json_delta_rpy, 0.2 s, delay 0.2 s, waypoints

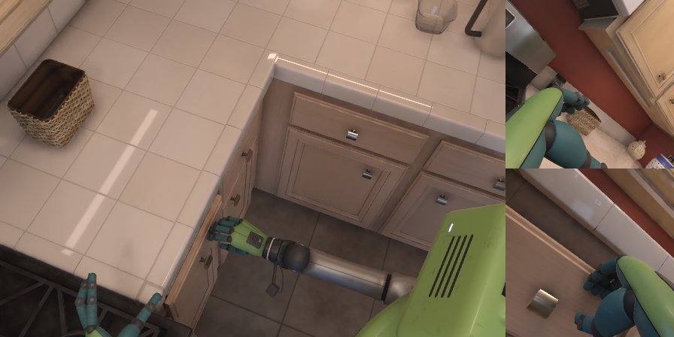R 517 93 765, 59 45 -67, 53 41 74, 34, tips 15 23 124, 21 71 125, 4 72 126, -12 72 121, -28 74 109. L 391 349 1129, 72 -70 4, -67 -70 -25, 96, tips 15 12 123, 21 -106 124, 4 -106 125, -13 -107 122, -28 -104 102. Camera 86 318 1974, 41 -30 -86, -52 -85 5

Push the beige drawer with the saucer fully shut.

{"right": {"position": {"x": 19.9, "y": 14.9, "z": 0.7}, "rotation": {"roll": -0.1, "pitch": 0.1, "yaw": 0.0}, "grip": 0.37, "thumb": {"thumb_x": 0.2, "thumb_y": -0.1, "thumb_z": 0.2}, "index": {"index_x": 0.1, "index_y": 0.4, "index_z": 0.1}, "middle": {"middle_x": -0.3, "middle_y": 4.1, "middle_z": 0.9}, "ring": {"ring_x": 0.0, "ring_y": 0.6, "ring_z": 0.2}, "little": {"little_x": 0.1, "little_y": -0.7, "little_z": 0.0}}, "left": {"position": {"x": 0.0, "y": 0.2, "z": -0.1}}}
